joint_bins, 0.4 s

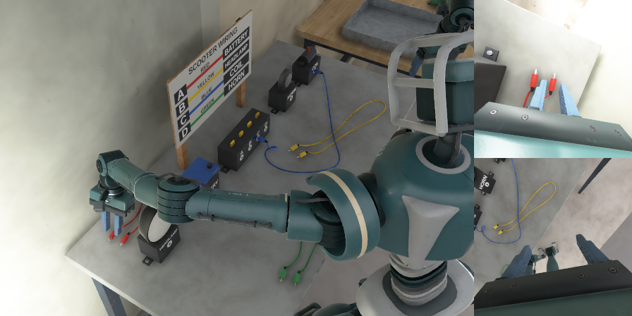R joints 141 70 -112 121 -73 98 -120, 372 -308 319, 21 -4 -98, -19 -98 0, 88. L joints 89 57 -120 47 -85 76 -58, 456 618 30, -20 24 -95, 75 66 1, 25. Torso joints 424. Base. Camera -382 638 1133, 61 -29 -73, -43 -90 0

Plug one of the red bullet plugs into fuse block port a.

128 128 128 128 128 128 128 205 123 126 129 124 130 124 127 59 128 128 128 128
